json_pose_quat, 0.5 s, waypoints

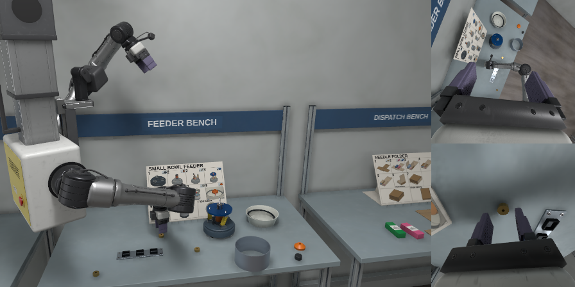R 473 -6 53, 1 -1 -100, -25 -97 0, 44. L 469 45 803, 50 -32 -80, -27 -94 20, 94. Base. Camera -278 -1267 922, 62 72 -29, 76 -65 2
{"right": {"position": [0.473, -0.006, 0.053], "rotation": [0.002, 0.992, -0.128, 0.004], "gripper": 0.044}, "left": {"position": [0.469, 0.045, 0.803], "rotation": [0.137, 0.944, -0.102, 0.281], "gripper": 0.094}, "base": [0.000, 0.000, 0.000]}

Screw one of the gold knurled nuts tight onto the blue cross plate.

{"right": {"position": [0.471, -0.006, 0.019], "rotation": [-0.001, 0.992, -0.127, 0.000]}, "left": {"position": [0.470, 0.045, 0.803]}}
